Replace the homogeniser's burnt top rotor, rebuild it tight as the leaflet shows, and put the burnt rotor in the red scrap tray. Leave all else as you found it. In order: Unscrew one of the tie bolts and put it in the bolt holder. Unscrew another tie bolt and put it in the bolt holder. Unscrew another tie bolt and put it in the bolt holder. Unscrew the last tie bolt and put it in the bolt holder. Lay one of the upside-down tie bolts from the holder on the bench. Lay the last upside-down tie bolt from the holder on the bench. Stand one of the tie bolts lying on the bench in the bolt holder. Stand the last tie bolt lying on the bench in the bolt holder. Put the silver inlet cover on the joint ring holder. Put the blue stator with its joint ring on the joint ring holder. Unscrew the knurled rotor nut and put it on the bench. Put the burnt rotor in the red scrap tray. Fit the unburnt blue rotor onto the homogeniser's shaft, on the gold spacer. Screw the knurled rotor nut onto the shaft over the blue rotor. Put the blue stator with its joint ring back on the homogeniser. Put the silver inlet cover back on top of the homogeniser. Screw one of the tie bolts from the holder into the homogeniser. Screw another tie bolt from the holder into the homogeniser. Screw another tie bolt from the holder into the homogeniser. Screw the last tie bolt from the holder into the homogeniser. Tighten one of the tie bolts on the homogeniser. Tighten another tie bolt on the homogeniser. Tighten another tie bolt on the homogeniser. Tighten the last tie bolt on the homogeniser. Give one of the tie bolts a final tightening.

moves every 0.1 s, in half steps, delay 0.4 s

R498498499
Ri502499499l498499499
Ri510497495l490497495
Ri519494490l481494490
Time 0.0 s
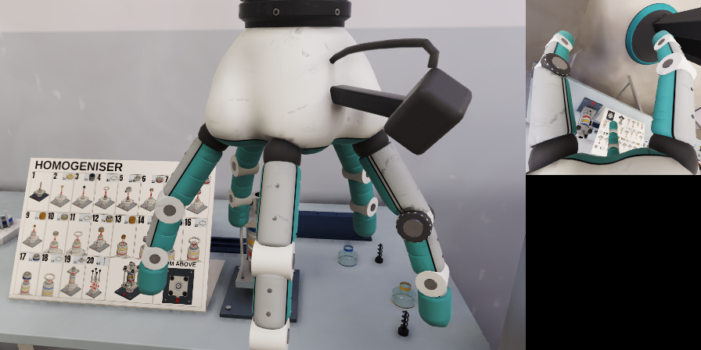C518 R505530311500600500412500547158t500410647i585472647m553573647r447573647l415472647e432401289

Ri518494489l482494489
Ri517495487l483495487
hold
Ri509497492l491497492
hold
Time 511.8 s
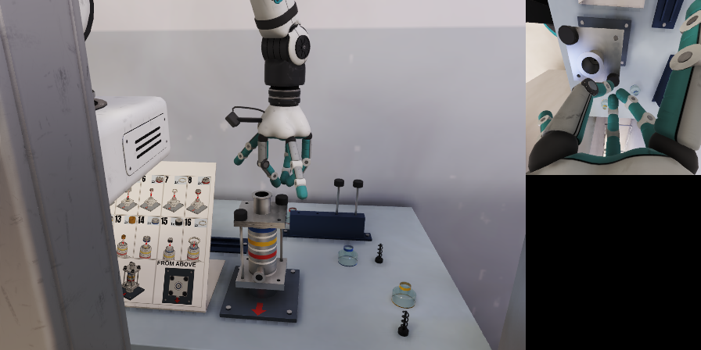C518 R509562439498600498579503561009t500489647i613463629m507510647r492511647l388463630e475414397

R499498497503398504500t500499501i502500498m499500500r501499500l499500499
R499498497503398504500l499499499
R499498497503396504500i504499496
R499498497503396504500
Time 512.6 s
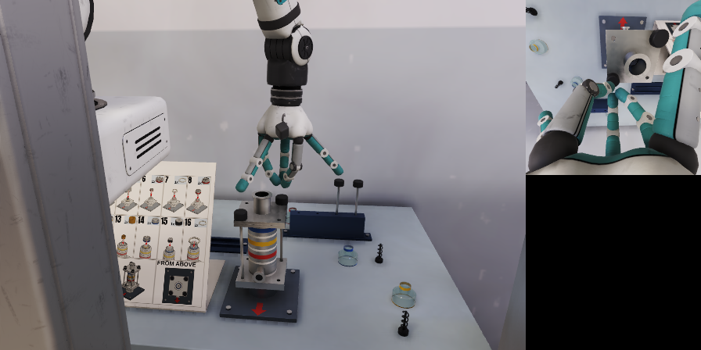C518 R510562439496600497434500575005t500490647i611465631m507508647r493509647l387463629e475415398

R501500498503398506500
R501502498506400506500
R499508497504416505500
R499522497503450504500
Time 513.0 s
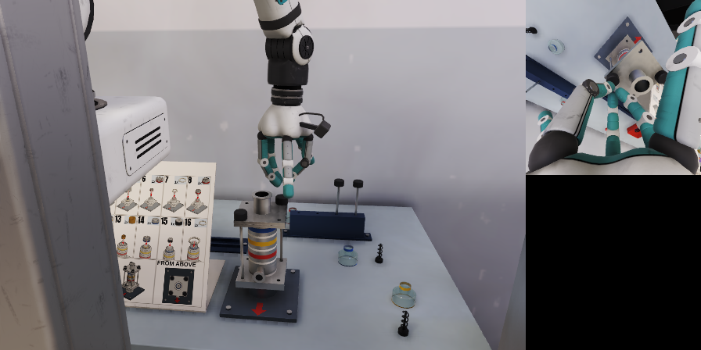C518 R510562439495600496400495508005t500490647i613463629m507508647r493509647l387463629e476415398

R498530499502480501500
R499532497
R499524497500516500500
R499518497496556498500
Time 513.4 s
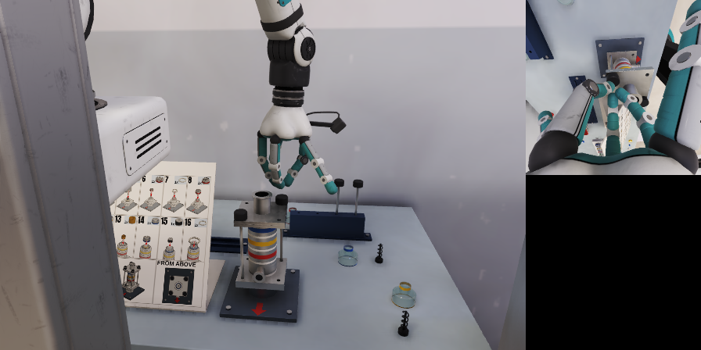C518 R510564439494600495416492446005t500490647i613463629m507508647r493509647l387463629e477417400

R499518497494592494500m499501500
R499518497494608494500
R499518497493610496500
R500516496493610496500m497502500
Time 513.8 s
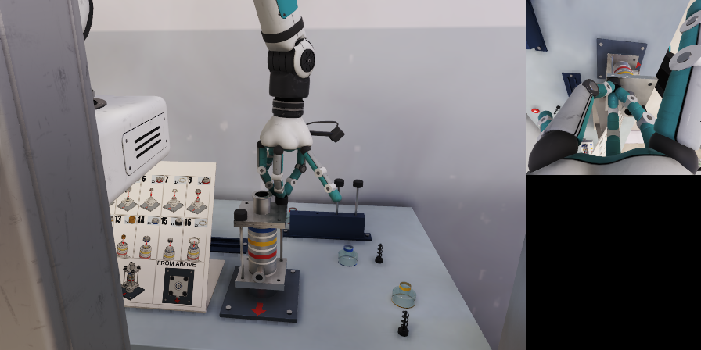C518 R510568439494600496414492450005t500490647i613463629m507508647r493509647l387463629e479419402

R497516496491610495500
R497516496491610495500
R497516496491610495500m496503500
R498516495493610496500t500501499
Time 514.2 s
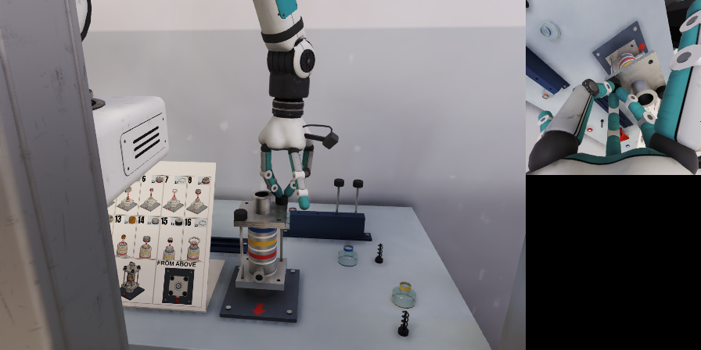C518 R510568439494600496401495514005t500489647i613463629m508507646r494509646l387463629e479419401

R497516496493608496500m496504501r499500502
R497516496493608496500
R497516496493610496500t500503498m496506501r499502502
R497516494493610496500t500504498m496507502r499503503
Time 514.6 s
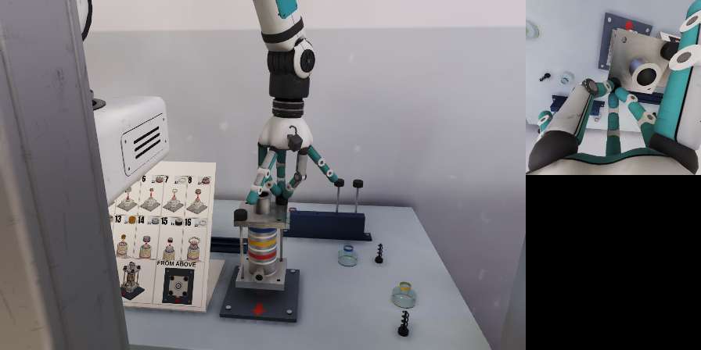C518 R510568439495600496450501586005t500488647i613463629m507506646r494508645l387463629e479419401

R496516495492610498500t500505498
R496516495492610498500m496508502r499504503
R496516495493610496500t500506497m496509502r499505503
R495516497493610496500
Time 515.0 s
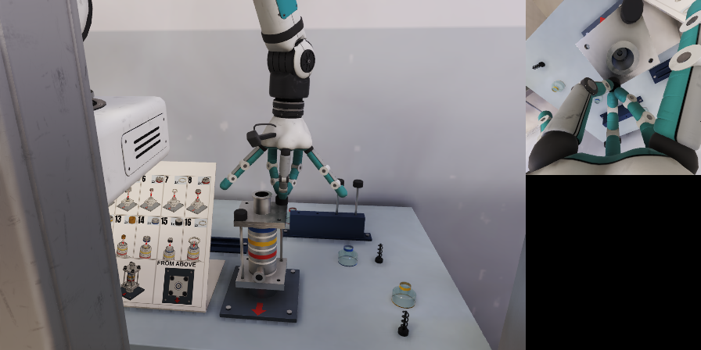C518 R510568439495600496526505596004t500486648i613463629m507505645r494506645l387463629e479419401

R496516498492610498500t500506497m496509503r498505503
R496516498492610498500t500503499m496509503r498505504
R496516495493608496500t500498501r497506504
R497516494493608496500m497510503r497507504
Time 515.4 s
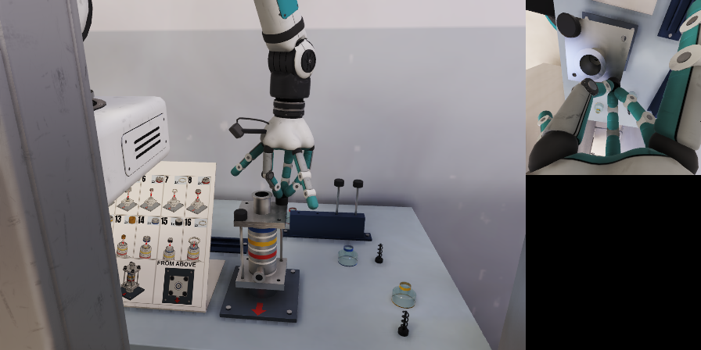C518 R510568439495600496582507557004t500488647i613463629m507506645r494506646l387463629e479419401

R497516494492610498500t500498501m500505502
R496516495492610498500m501505502r497507504
R496516495493610496500t500499501
R496516495493610496500m501505502
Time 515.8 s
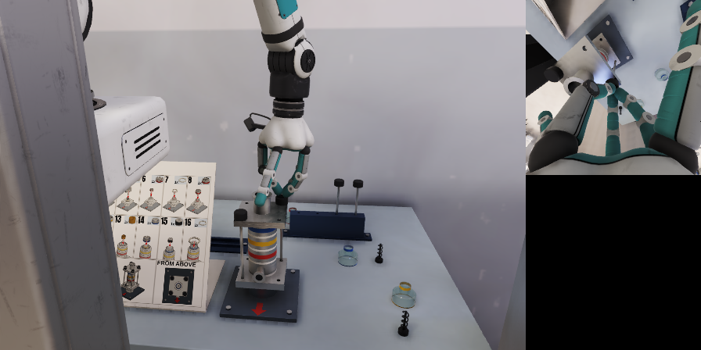C518 R510568440495600496598504481001t500492645i613463629m506506646r494507646l387463629e479419402

R496516495493610496500m502503502r496506504
R496516495493608496500t500497502m502501501r495506504
R495516497493608496500t500496502
R495516497495604497500m502500501r494505504
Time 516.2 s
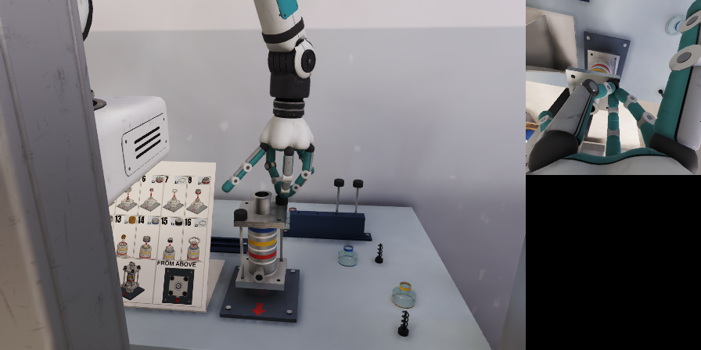C518 R510568439495600495547498412003t500491646i613463629m506508646r494508646l387463629e479419402

R495516497496570498500t500495503r493505504
R496516498498530499500t500494503
Rr491504504
Rt500493504m500501501
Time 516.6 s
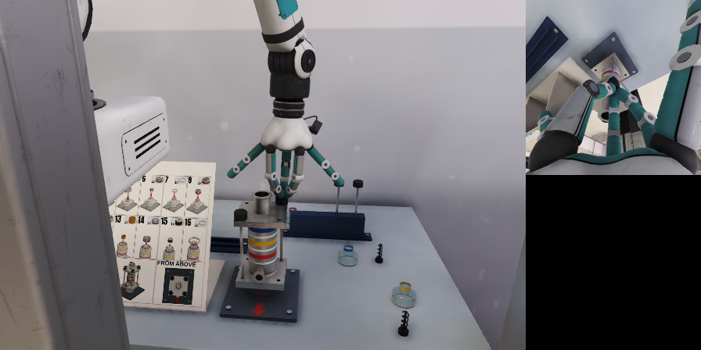C518 R510568439494600495470494405004t500492645i613463629m508508646r496510647l387463629e479419402

R496514498m499501501r490504504
R496506498t500492504m499502501
R496496498499496502500m498502501r491504504
R496494498501460503500t500491503m498502500r494504503
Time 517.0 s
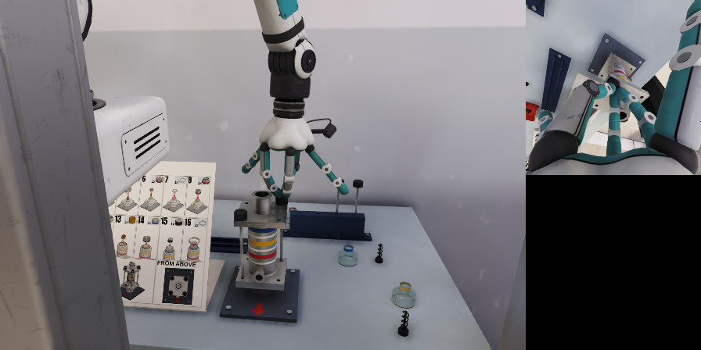C518 R510568439494600496450493413004t500492645i613463629m508508646r496510646l387463629e479419402

R498494499505420503500t500498501m500500499r500500499
R499496497507398504500t500504498r504497497
R499498497508394506500t500505498m501499500r505497497
R499498497506392506500
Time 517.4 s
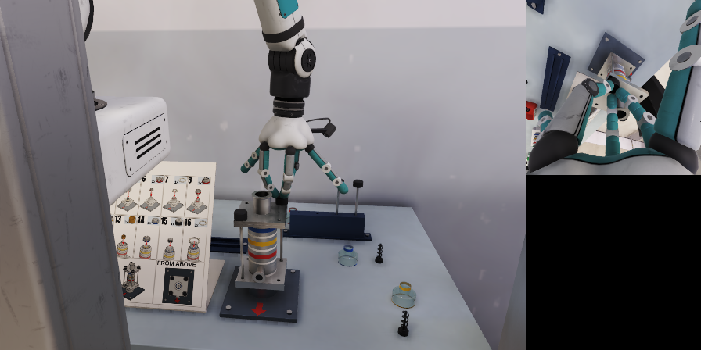C518 R510568439494600495461493408014t500485649i613463629m507510647r487512650l387463629e478419401

R499498497506392506500t500502499
R499498497506394506500m499500500
R499500497508394506500r501499500
R499500497508392506500r502499500
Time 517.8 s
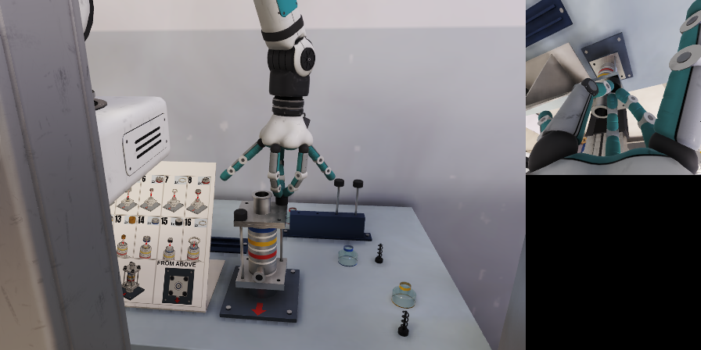C518 R510567439494600495536498407007t500489647i613463629m507509646r492509647l387463629e478418401

R499500497507392504500
R501498498507394504500
R499498497506394506500
R499498497506392506500
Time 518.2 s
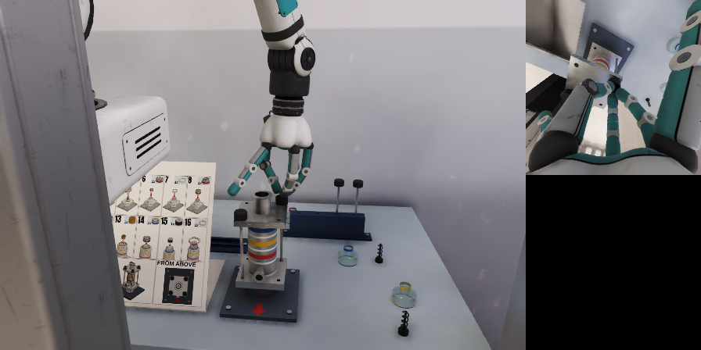C518 R510567439494600495592504461006t500490646i613463629m507509647r492509647l387463629e478418401

R499500497506392506500
R499500497506392506500
R499498497506394506500
R498498499506394506500
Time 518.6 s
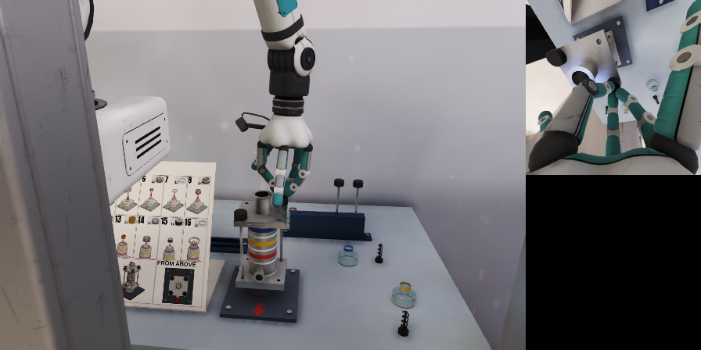C518 R510567439494600495596507528006t500490646i613463629m507509647r493509647l387463629e478418401

R498498499506392506500
R499500497508392506500
R501498498509392505500
R499498497507394504500
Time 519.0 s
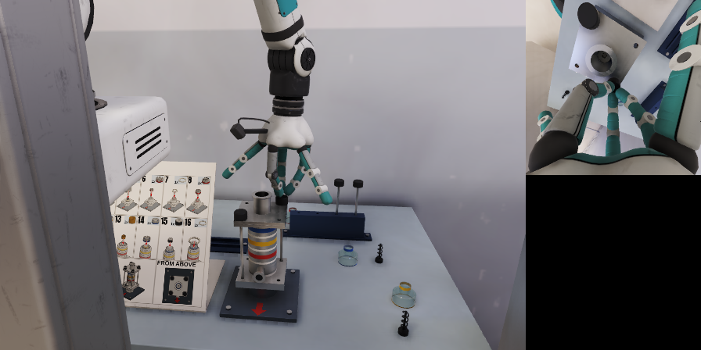C518 R510567439494600495546507588006t500490646i613463629m507509647r493509647l387463629e478418401

R499498497506394506500
R499500497506392506500
R501500498507392504500
R499498497507394504500
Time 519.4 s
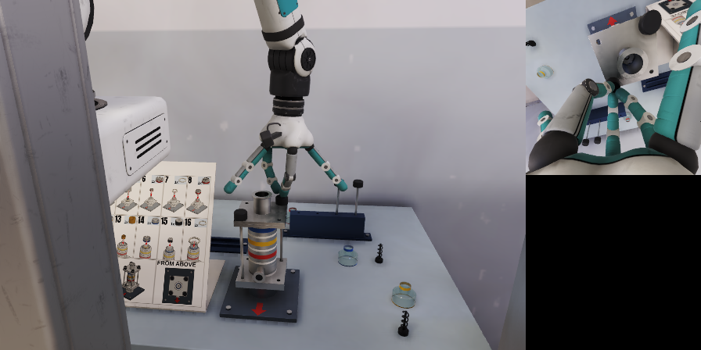C518 R510567439494600495460502592006t500490646i613463629m507509647r493509647l387463629e478418401

R499498497506394506500
R499498497506392506500
R499498497506392506500
R499498497506392506500
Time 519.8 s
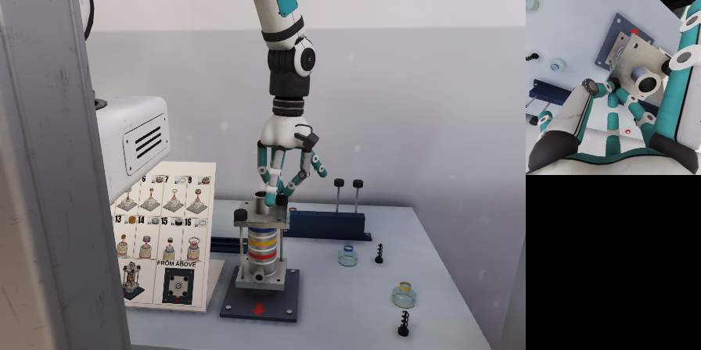C518 R510567439494600495407496535006t500490646i613463629m507509647r493509647l387463629e478418401

R499506497507416504500
R499518497504460502500
R499520497500514500500
R499518497496566498500m499500500
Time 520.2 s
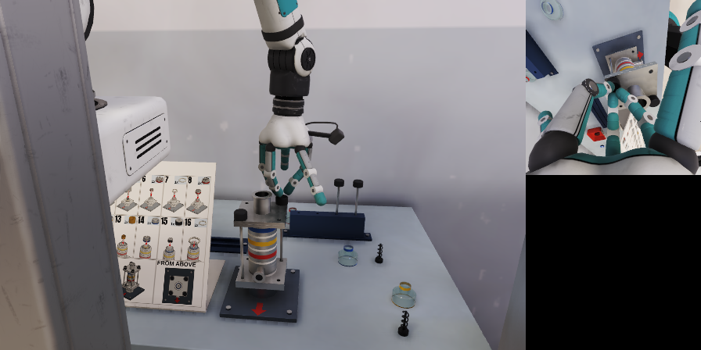C518 R510567439494600495406492467006t500490646i613463629m507509647r493509647l387463629e478419401

R499518497494598494500m498500500
R499518497491608495500
R499518497491610495500m497501500
R499518497493610496500
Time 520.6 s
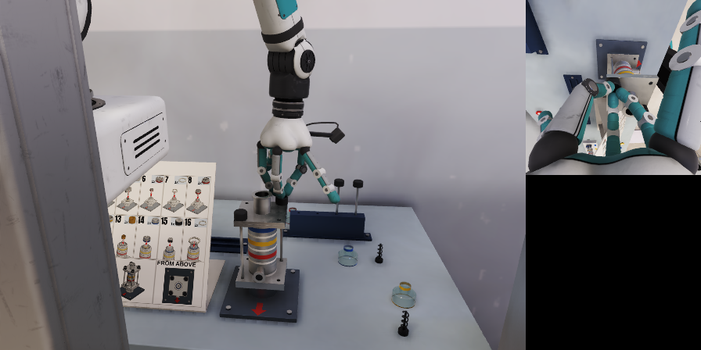C518 R510568439494600496412493452006t500489646i613463629m508508646r494508646l387463629e479419402

R499516497494610494500t500501500m496501500r500501501
R500516496491610495500m496502500
R499516497491610495500
R499516497491612495500m495503501r500502502
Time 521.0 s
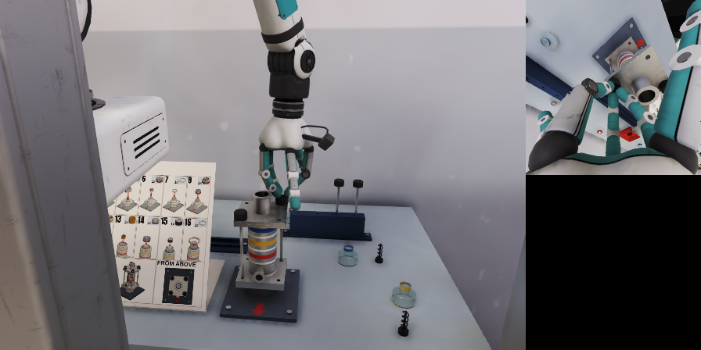C518 R510568439494600496407496537005t500489647i613463629m508507646r494508646l387463629e479419402

R499516497493612496500t500502499r500503502
R497516496493610496500t500503499m495504501
R498516495493610496500t500504498m495505501
R498516495491610495500m495506501r501506503
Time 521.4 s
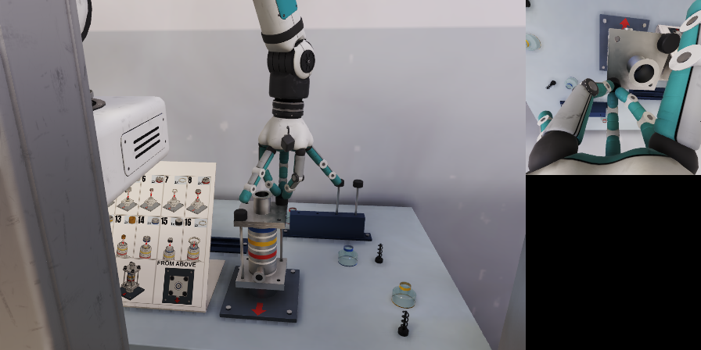C518 R510568439494600496462502592005t500488648i613463629m507506646r494506645l387463629e479419402

R497516496491610495500
R497516496493610496500t500504498m495507502r502507503
R497516496493610496500
R497516496493610496500t500505497m495508502r502508503
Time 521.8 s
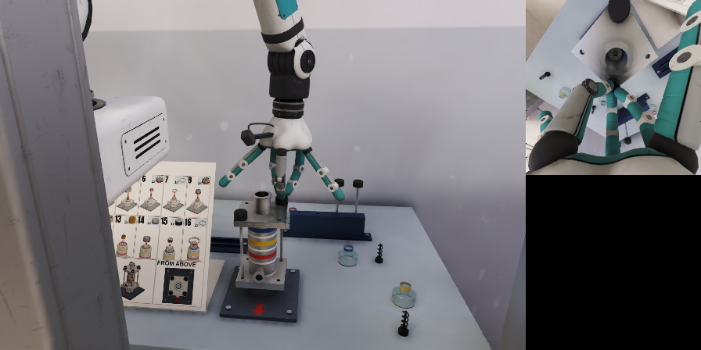C518 R510568439494600496539506592004t500488648i613463629m507506646r493506646l387463629e479419402

R497518496493610496500
R497516496492610498500t500499500m496509502r502509503
R497516496492610498500m496510503r502509504
R498516495493610496500m496510503r502509504
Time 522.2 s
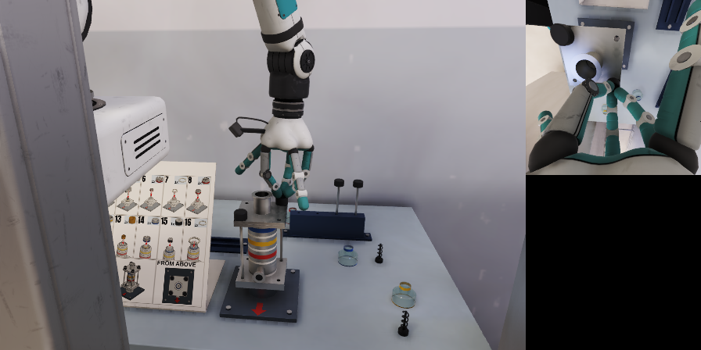C518 R510568439495600496593506536001t500491646i613463629m506506646r493506646l387463629e479419402

R498516495493610496500t500499501r502509504
R497516496493610496500t500499501m497511503r501509504
R497516496493610496500
R496518495493610496500m500504501r501509503
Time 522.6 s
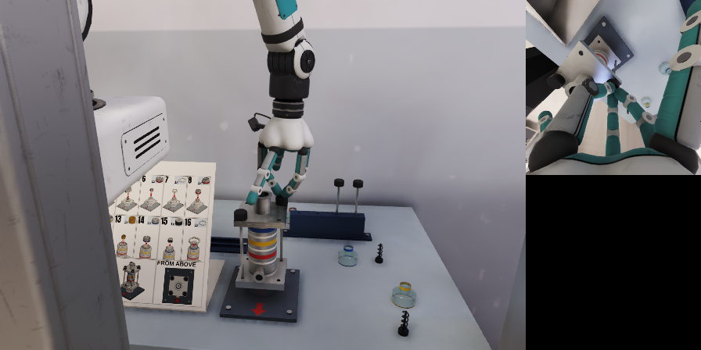C518 R510568439495600496595504468002t500491646i613463629m506506646r494507646l387463629e479419402

R497518494495610497500m501501501r500508503
R498516495495610497500m501501501
R497516496493610496500r498508503
R497516496493600496500
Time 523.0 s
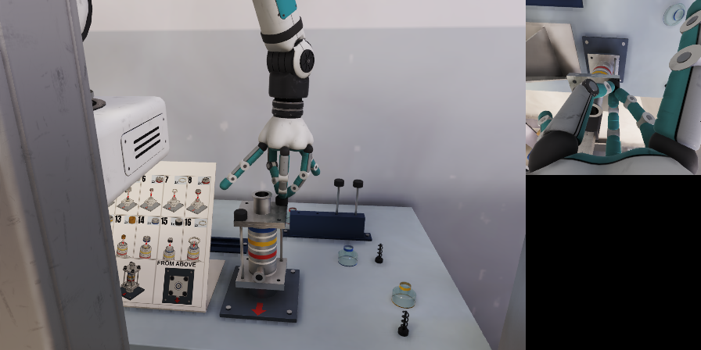C518 R510568439495600495534497406005t500490647i613463629m506508646r495509647l387463629e479419402

R496516498496562498500m500502501r497507504
Rm500503502r496506504
R497514496m499504502r495505504
Rr494505504
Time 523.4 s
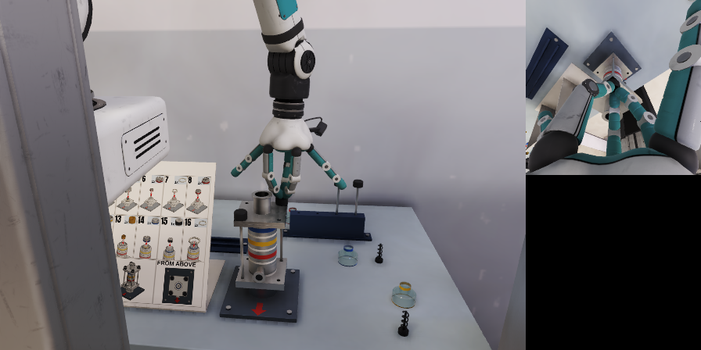C518 R510568439494600495459493409005t500490647i613463629m508506645r496510646l387463629e479419402

R497512496m499505502r493505504
R496502498m498506502
R496492498500492500500r492504504
R497492496503454504500m500502501r493503504
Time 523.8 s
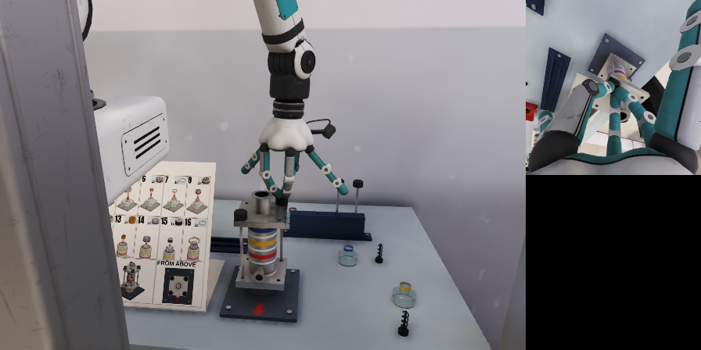C518 R510568439494600495451493413005t500490647i613463629m508506646r497510646l387463629e479419402

R497496496506416506500r499499500
R499498497506398506500r502496498
R499498497507392504500m500499499r504496497
R499498497509392505500
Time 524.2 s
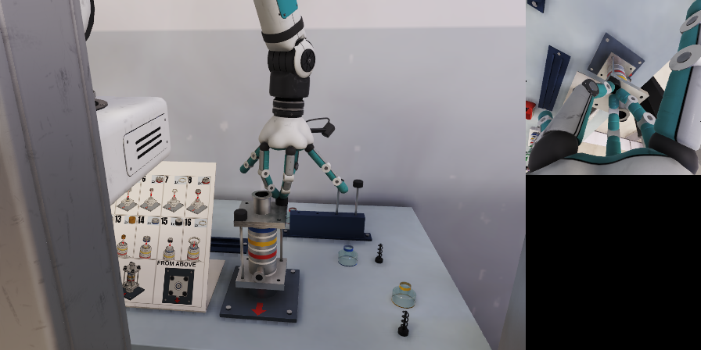C518 R510567439494600495464493407011t500490647i613463629m507511647r489513650l387463629e478419401

R499500497508394506500m499499500
R499500497506394506500
R501498498506392506500
R499498497506392506500m499500500r502499500
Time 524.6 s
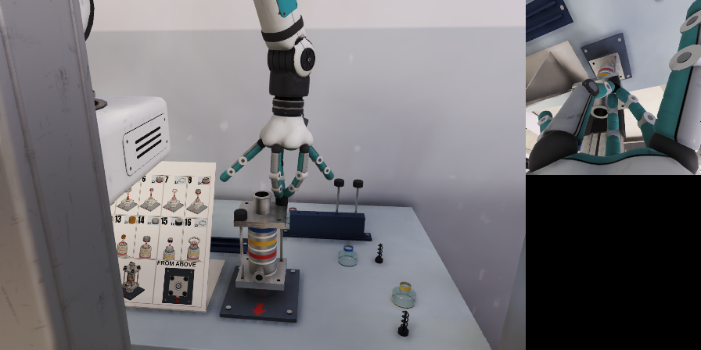C518 R510567439494600495540498408007t500489647i613463629m508509646r492510647l387463629e478418401

R499498497507392504500
R499500497509392505500
R499500497506394506500
R499500497506394506500r501500499
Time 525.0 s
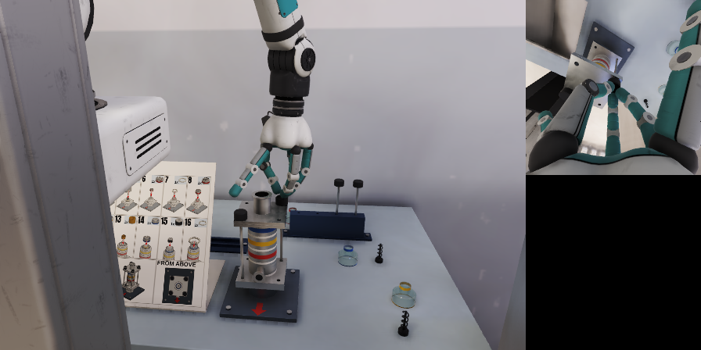C518 R510567439494600495589503455006t500490647i613463629m507508647r492509647l387463629e478419401

R500498500506392506500
R499498497506392506500
R499498497506394506500
R499500497506394506500
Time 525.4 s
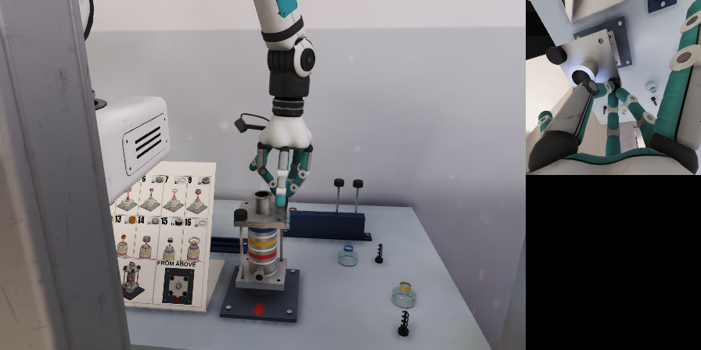C518 R510568439494600495591507541006t500490647i613463629m507508647r493509647l387463629e478419401

R499500497507392504500
R499498497509392505500
R499498497506392506500
R499498497506394506500
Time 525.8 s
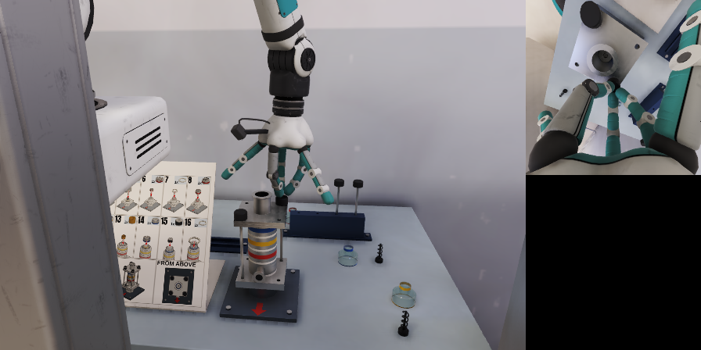C518 R510567439494600495534507594006t500490647i613463629m507508647r493509647l387463629e478419401

R498498499506394506500
R499498497506392506500
R499500497507392504500
R499500497507394504500
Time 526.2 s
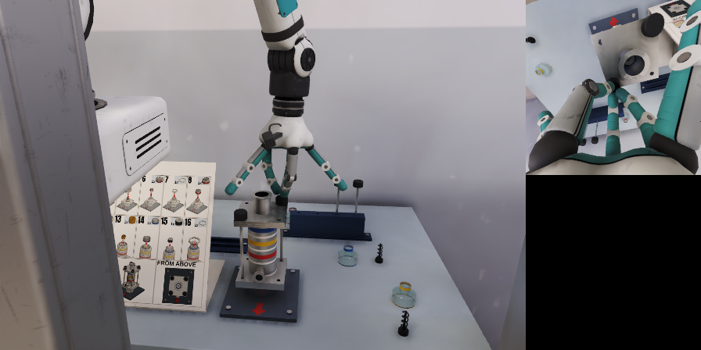C518 R510567439494600495456502590006t500490647i613463629m507508647r493509647l387463629e478419401

R499498497506394506500
R499498497506392506500
R501498498508392506500
R499498497508394506500
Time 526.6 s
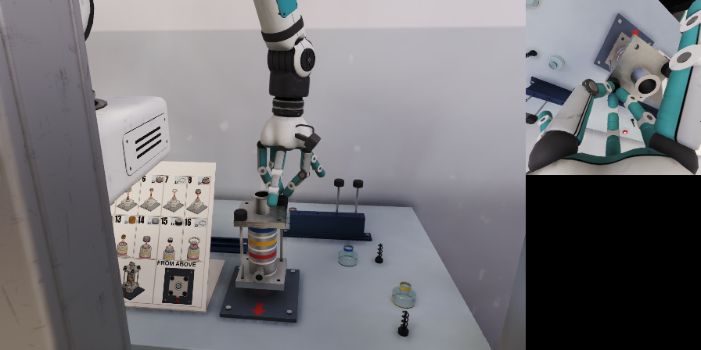C518 R510568439494600495405496532006t500490647i613463629m507508647r493509647l387463629e478419401

R499508497505424503500
R499520497
R498520499498524499500
R498518499495574497500m499500500r501500500
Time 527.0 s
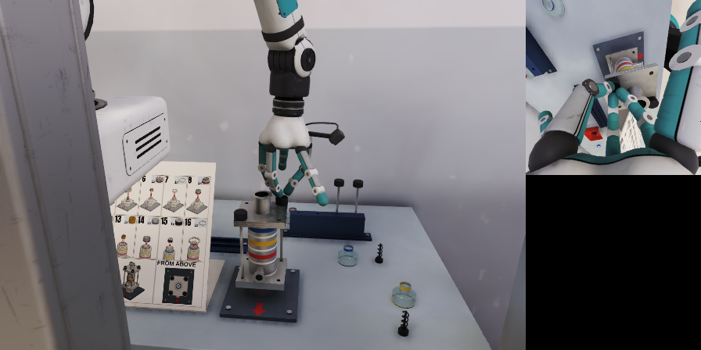C518 R510567439493600495411492455006t500490647i613463629m507508647r493509647l387463629e478419401

R499518497493602496500
R499518497494610494500m498501500
R499518497494610494500m497501500
R499518497493610496500r500499501
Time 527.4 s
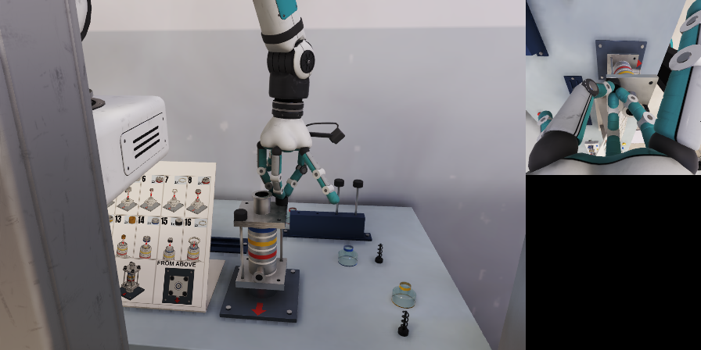C518 R510568439494600495407493463006t500489647i613463629m508508647r494509646l387463629e479419402

R499518497493610496500m496502500
R499518497491610495500
R499518497491610495500t500502499m496503500
R499518497491610495500
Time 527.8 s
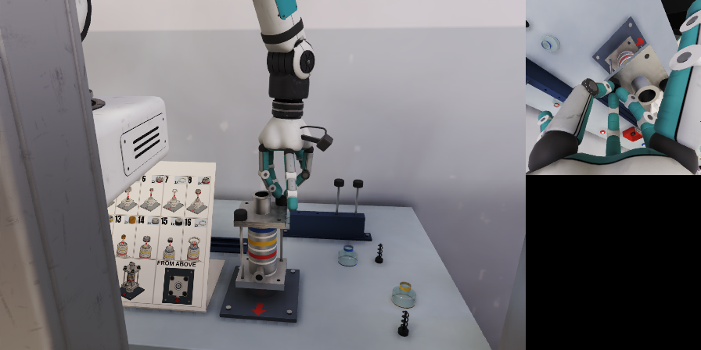C518 R510568439494600496409496541005t500489647i613463629m508507646r494508646l387463629e479419402

R500518496493610496500m495504501r500501502
R500518496493610496500t500504498m495505501r500502502
R498518495493610496500
R497518496492610498500m495506502r499504503
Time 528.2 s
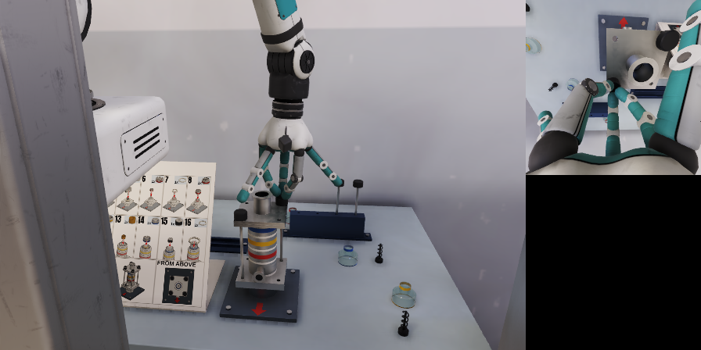C518 R510568439495600496465502594005t500488647i613463629m507506646r494507645l387463629e479419402

R497518496492610498500t500505498m495507502
R496518495491610495500m495508502r500505503
R496518495491610495500t500506497m495509502r500506503
R495518497493610496500t500506497r500506503
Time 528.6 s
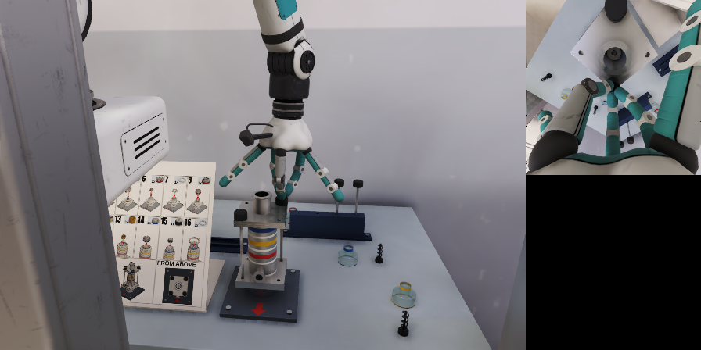C518 R510568439494600496542506590004t500487648i613463629m507505646r494506645l387463629e479419402

R496518498493610496500t500506497m496509502r500507503
R496518498492610498500t500504498m496509502
R497518496492610498500t500498501m496510503r500507504
R497516494493610496500m497508503r500507504
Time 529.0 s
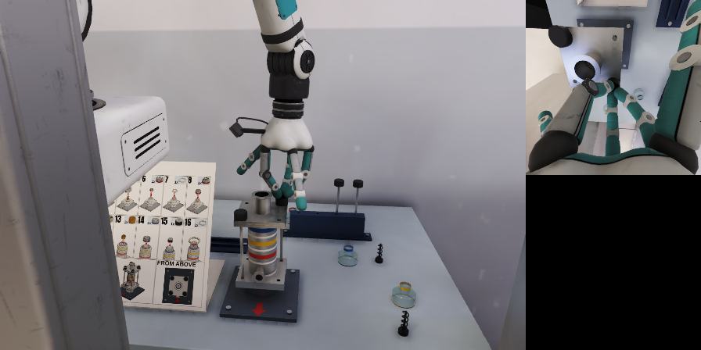C518 R510568439495600496594506533003t500490647i613463629m506506646r493507646l387463629e479419402

R496516495493610496500t500497501m498509503
R496518495493610496500m499509503r499507504
R496518495493610496500m500505501r499507503
R496518495495610497500m501502501r498507503
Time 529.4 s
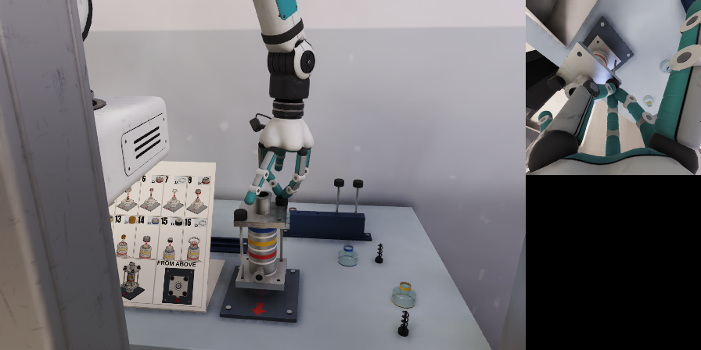C518 R510568439495600495589502455002t500491646i613463629m506507646r494507646l387463629e479419402

R497516496495610497500m502501501
R497516496493610496500
R496516498493610496500r496506504
R496516498495594497500m501502502r495506504
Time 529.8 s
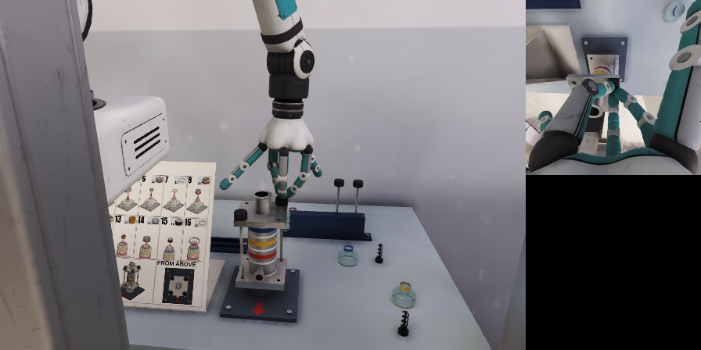C518 R510569439495600495531497405004t500489646i613463629m507508645r495509646l387463629e479419402

R496516498498554499500
Rt500500501m501502501r493505504
Rr492505504
hold
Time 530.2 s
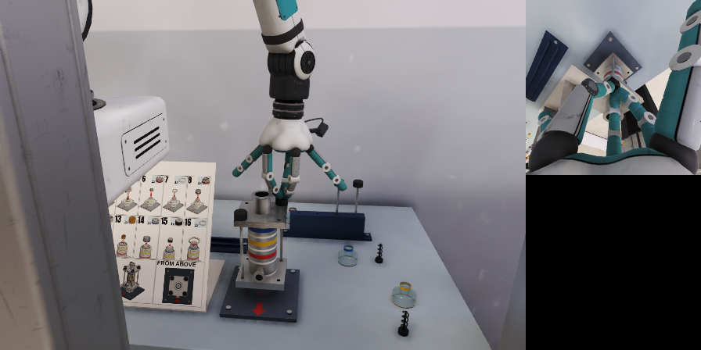C518 R510569439494600495457493410005t500490646i613463629m508507646r496510646l387463629e479420402

R496510498r491504505
R495500497t500498501m501501501r490503505
R495492497500486500500
R496494498504444502500t500499500
R499496497504410505500m499500500r500499499
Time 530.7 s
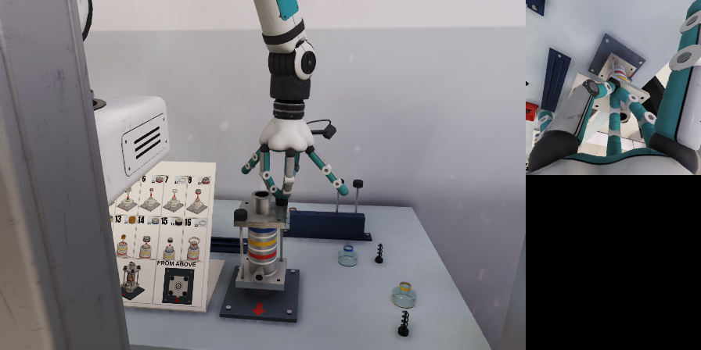C518 R510569439494600496451493413005t500491646i613463629m508507646r496510646l387463629e479419402

R500498496506396506500r503499498
R499500497506392506500m498500500r505499498
R499498497506392506500r504498498
R499498497508392506500
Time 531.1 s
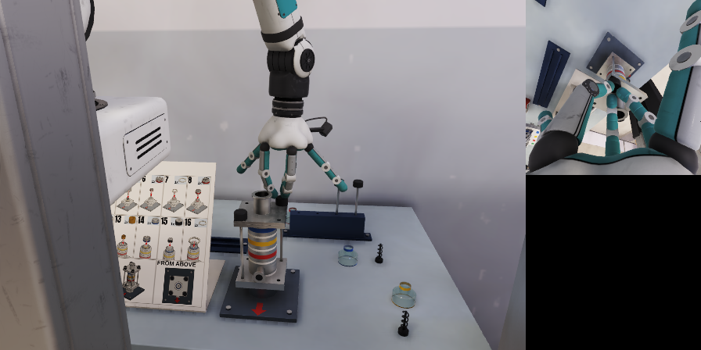C518 R510568439494600495467494406011t500489647i613463629m509508646r487512650l387463629e478419401

R499498497508394506500
R499500497507394504500m499500500r501499499
R501500498507392504500
R501500498506392506500r501499499
